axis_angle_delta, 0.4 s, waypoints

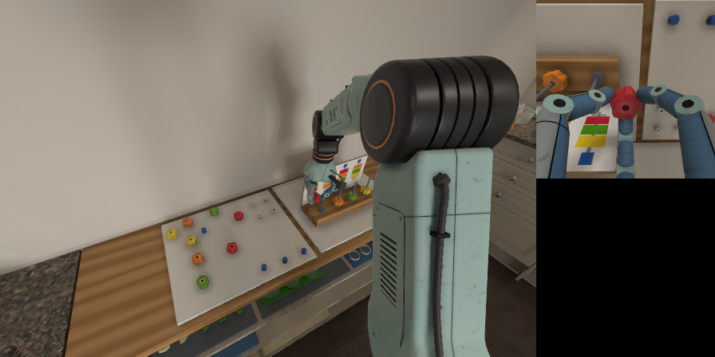R 445 -205 154, 0 0 -100, 51 86 0, 29, tips 0 -22 146, 19 11 146, -19 11 146. Base. Head -27 39. Camera 46 171 662, 69 -35 -63, -45 -89 0

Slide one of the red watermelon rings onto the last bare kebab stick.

position: 0.8 -4.8 4.1; rotation: -0.69 0.73 -0.04 0.2; gripper: 1.3; thumb: 0.0 0.6 -0.2; index: -0.8 -0.5 -0.3; middle: 0.7 -0.4 -0.3
base: 0.0 0.0 0.0
